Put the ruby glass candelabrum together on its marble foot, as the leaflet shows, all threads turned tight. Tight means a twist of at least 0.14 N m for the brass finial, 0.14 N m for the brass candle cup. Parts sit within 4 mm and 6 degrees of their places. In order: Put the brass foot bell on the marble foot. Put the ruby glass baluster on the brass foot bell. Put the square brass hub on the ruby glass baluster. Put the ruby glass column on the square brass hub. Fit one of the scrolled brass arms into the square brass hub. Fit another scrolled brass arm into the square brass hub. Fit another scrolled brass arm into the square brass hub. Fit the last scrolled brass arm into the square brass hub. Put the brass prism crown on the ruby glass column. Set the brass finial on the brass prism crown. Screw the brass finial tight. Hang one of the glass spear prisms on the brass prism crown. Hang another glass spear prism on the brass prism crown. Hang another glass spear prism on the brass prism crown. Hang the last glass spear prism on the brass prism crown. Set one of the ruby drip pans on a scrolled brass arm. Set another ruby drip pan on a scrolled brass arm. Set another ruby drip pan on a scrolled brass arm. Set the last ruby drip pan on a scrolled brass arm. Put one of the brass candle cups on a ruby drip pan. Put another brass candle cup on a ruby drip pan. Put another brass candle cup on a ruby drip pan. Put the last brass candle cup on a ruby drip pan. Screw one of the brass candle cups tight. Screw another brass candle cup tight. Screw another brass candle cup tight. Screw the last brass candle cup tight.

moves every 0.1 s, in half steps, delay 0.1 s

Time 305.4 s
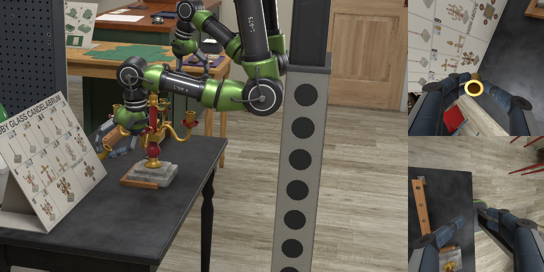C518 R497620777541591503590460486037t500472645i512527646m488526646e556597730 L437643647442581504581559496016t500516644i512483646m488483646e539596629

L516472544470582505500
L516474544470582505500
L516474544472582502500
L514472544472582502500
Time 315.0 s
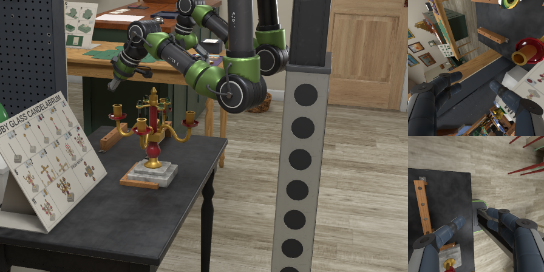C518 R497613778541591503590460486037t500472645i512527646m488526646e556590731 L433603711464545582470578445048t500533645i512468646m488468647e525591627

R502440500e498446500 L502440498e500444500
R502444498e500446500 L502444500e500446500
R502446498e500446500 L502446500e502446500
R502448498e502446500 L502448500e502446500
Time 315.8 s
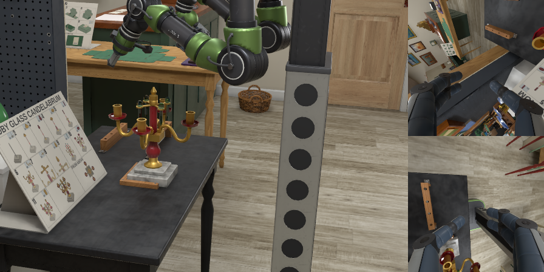C518 R497597778541591503590460486037t500472645i512527646m488526646e556573730 L433587711464545582470578444048t500533645i512468646m488468647e525574626

hold
hold
B497504495
B491514484
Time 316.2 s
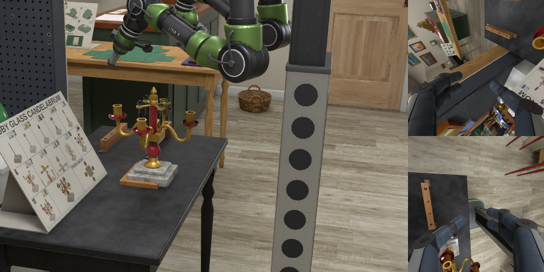C518 R497597778541591503590460485037t500472645i512527646m488526646e557573730 L434587712465545582470577445048t500533645i512468646m488468647e525574626

B484526471
L507496488502500500500 B478538459
B473547449
B470554442
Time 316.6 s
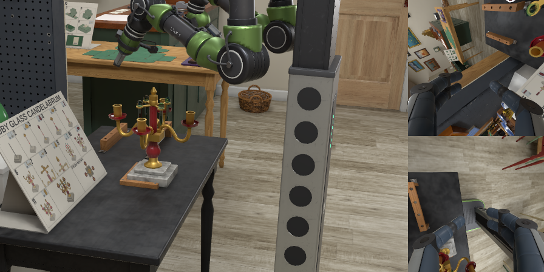C518 R513597767541591498588459476037t500472645i512527646m488526646e567573713 L442587708474545585464578448048t500533645i512468646m488468647e524574613

B468557439
R496500501 B468557438
B470553441
B473548447
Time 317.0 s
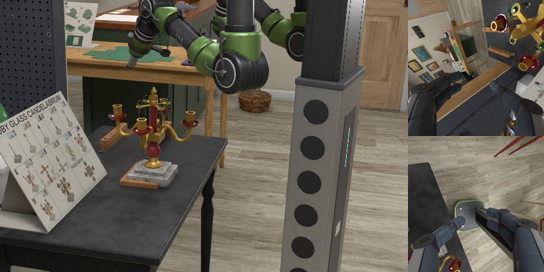C518 R535596745540591492583460461037t500472645i512527646m488526646e578573684 L455587699489544589456578456048t500533645i512468646m488468647e519574593

B478540456
B483530467
B490517480
hold
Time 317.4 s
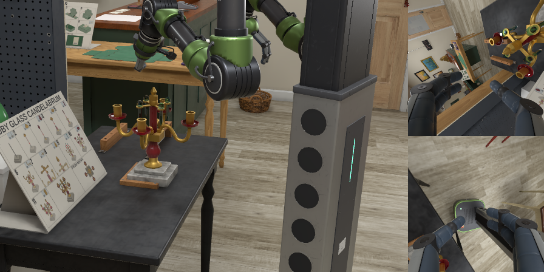C518 R545596731539591488578460452037t500472645i512527646m488526646e582573666 L461587693498544590452578461048t500533645i512468646m488468647e514574582

hold
hold
L501500504
hold
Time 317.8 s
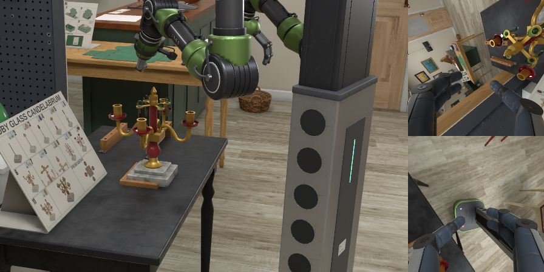C518 R545597733539591487578459453037t500472645i512527646m488526646e582573666 L462587696498545589451578460048t500533645i512468646m488468647e514574582

hold
hold
hold
hold
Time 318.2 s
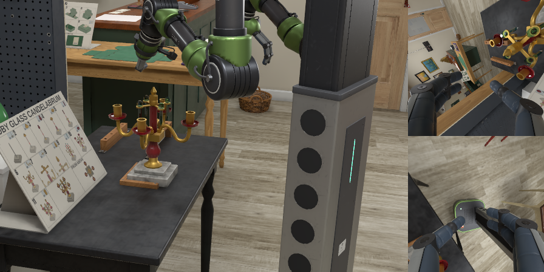C518 R545596732539591487578460452037t500472645i512527646m488526646e582573666 L462587694498544590452578460048t500533645i512468646m488468647e514574582

hold
R491502501499478498500 L501504497502480489500t500495500i500505500m500506500
R478502500501456497500 L498510490505460479500
R467504498502432496500 L499514484507438468500
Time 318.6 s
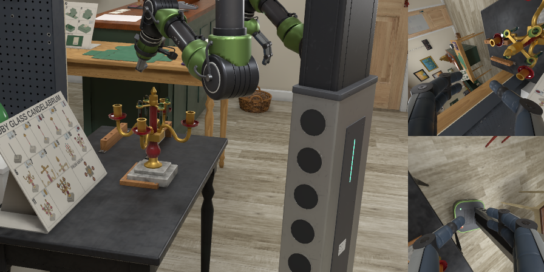C518 R544597733541591491582459460037t500472645i512527646m488526646e582573667 L461588695492544589459580457042t500530645i512471646m488471647e514574581

R461506500504422495500 L497516482507428464500t500496499i500503499m500504499
R458508500505414494500 L497518482509422460500t500499500i500501500m500501500
R458508500507412495500 L495520482510422462500
R458510500507412495500 L496520483511420460500
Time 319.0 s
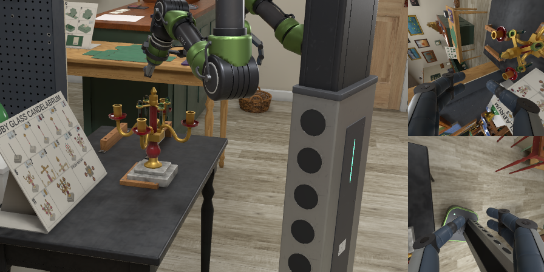C518 R537598733543589514590456500037t500472645i512527646m488526646e585573668 L460591692465544583497587452037t500528645i512473646m488474647e514574579

R460510499507412495500 L495520482513420462500
R460510499507412495500 L497518482513418462500
R462510497507412495500 L497520482513420462500
R462510497509412496500 L497520482513418462500
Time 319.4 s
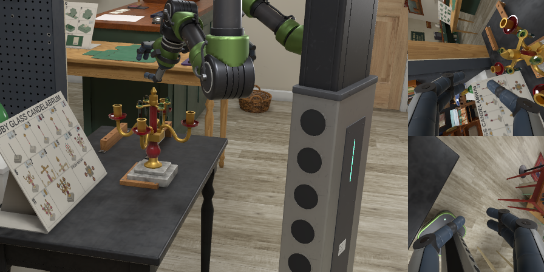C518 R530600734533587537578453542037t500472645i512527646m488526646e587573669 L458594689441549564536587466037t500528645i512473646m488473647e512574581

R462510497509412496500 L496520483512418465500
R462510497511412495500 L497518482512418465500
R462510497510412493500 L497518482513418466500
R462510497511412492500 L497518482513418466500
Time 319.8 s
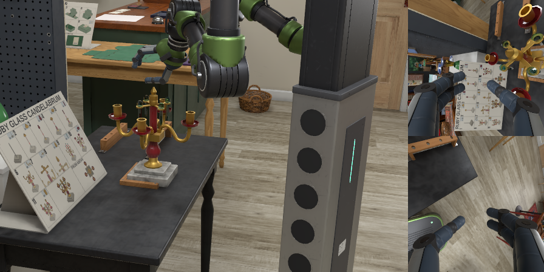C518 R523602734513583554547447571037t500472645i512527646m488526646e591572668 L457598685428559536562578495037t500528645i512473646m488473647e510575586

R460508499511412492500 L497520482514416468500
R460508499513412494500 L497520482514416468500
R462510497513412494500 L497520482513416469500
R462510495513412494500 L497520485513416469500
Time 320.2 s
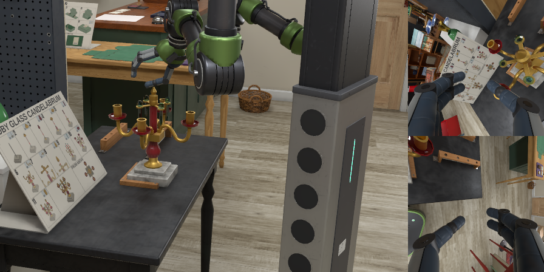C518 R516603734487579560505441580037t500472645i512527646m488526646e592572668 L457601682430571507568565533037t500528645i512473646m488473647e508575593

R462510495513412491500 L499520484511416470500
R462508497513412491500 L497520485512416472500
R460508499514412493500 L499520484511416473500
R462508497514412493500 L497522482511414473500
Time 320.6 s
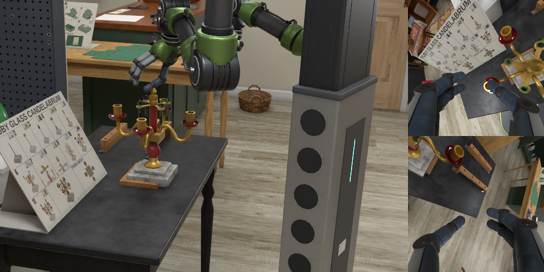C518 R509605734462576552464436568037t500472645i512527646m488526646e591572668 L456605679445582481554551567037t500528645i512473646m488473647e505575600

R462508497514412493500 L497522485509414474500
R462506497513412491500 L499524484509414474500
R462506497512412489500 L498526487507414475500
R462506497514412488500 L497530485507414475500
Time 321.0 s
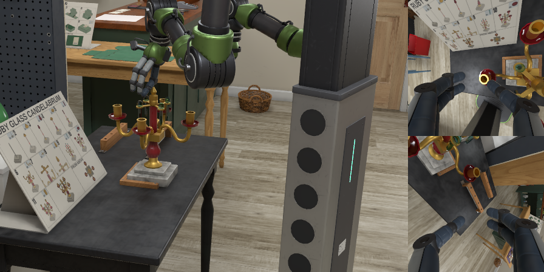C518 R502606734443575534434434536037t500472645i512527646m488526646e588573669 L457610676472589464521542588037t500528645i512473646m488473647e502574604

R463506496514412488500 L498532487507414475500
R463506496512412489500 L498538487506414477500
R463504496512412489500 L499544488506418477500
R463504499513412491500 L499550491503436483500
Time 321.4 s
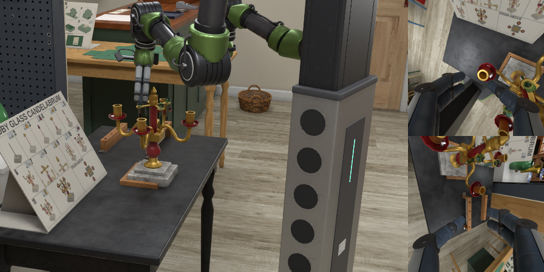C518 R495607733438578508422438495037t500472645i512527646m488526646e581574674 L457616675504592461482539590037t500528645i512473646m488473647e500574606

R463504499513412491500 L498550494502458489500
R464504498513412491500 L501536497501480494500
R464504498513412491500
R464504498513412491500
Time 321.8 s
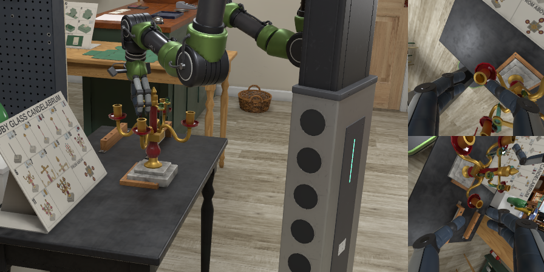C518 R489608732444581483432444453037t500472645i512527646m488526646e573575680 L457623674516592464467539586037t500528645i512473646m488473647e499574606

R464504498511412492500
R463506496510412490500
R463506496509412492500
R464506498510412493500 L501500497
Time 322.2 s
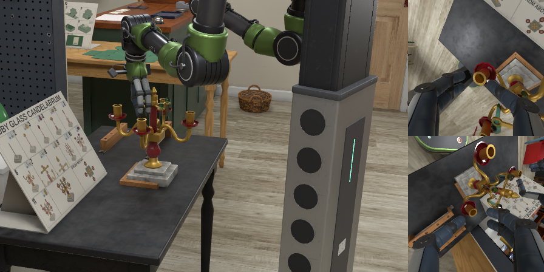C518 R483610732462585464462450422037t500472645i512527646m488526646e564575687 L457623674516592464467539586037t500528645i512473646m488473647e499574606

R464506498510412493500
R464506498510412493500
R464508498510412493500
R466510497508412494500
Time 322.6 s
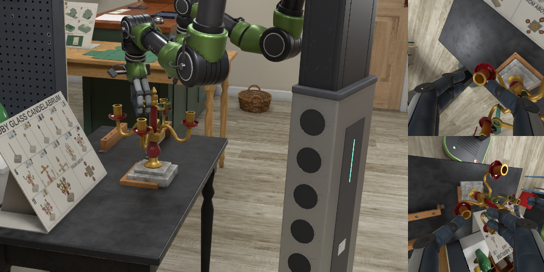C518 R477611731487588455503455411037t500472645i512527646m488526646e555573693 L457623674516592464467539586037t500528645i512473646m488473647e499574606

R467512498508412494500
R469516497505412494500
R471520496505412494500
R473528497505412494500
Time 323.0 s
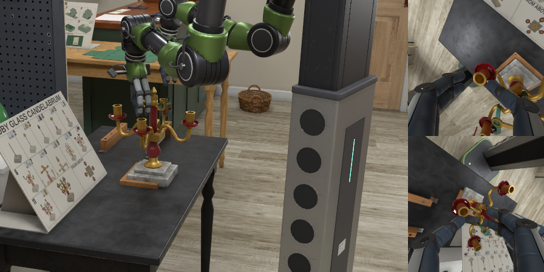C518 R473614731513590458545457422037t500472645i512527646m488526646e547571697 L457623674516592464468539586037t500528645i512473646m488473647e499574606

R478534496505416494500
R484542499504434495500
R492544498503458498500
R499534498502480499500
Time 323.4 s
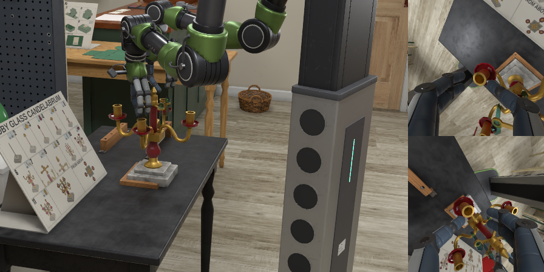C518 R470620731531590469571456445037t500472645i512527646m488526646e541569698 L457623674516592464468539586037t500528645i512473646m488473647e499574606

hold
hold
hold
hold
hold
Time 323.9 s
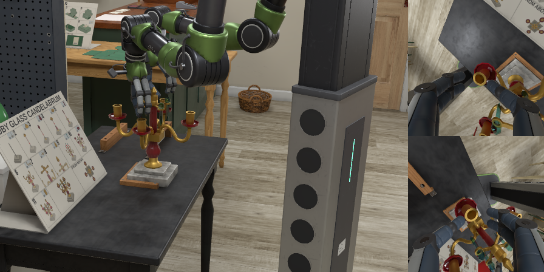C518 R470623731532590470573456447037t500472645i512527646m488526646e541569698 L457623674516592464468539586037t500528645i512473646m488473647e499574606

hold
R501498497
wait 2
R499514498499498498500 L503514501
R497528499 L503528501
R497540499 L503540501
R497540499 L502540499
